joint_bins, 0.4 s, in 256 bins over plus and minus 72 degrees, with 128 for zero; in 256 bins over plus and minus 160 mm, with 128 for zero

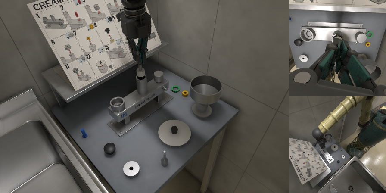R joints 150 4 -10 89 3 -60 9, 789 -349 263, 1 0 -100, -36 -93 0, 4. Torso joints 540. Camera 341 87 666, 51 -51 -69, -75 -66 -7

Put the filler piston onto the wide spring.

126 128 128 130 128 133 128 0 128
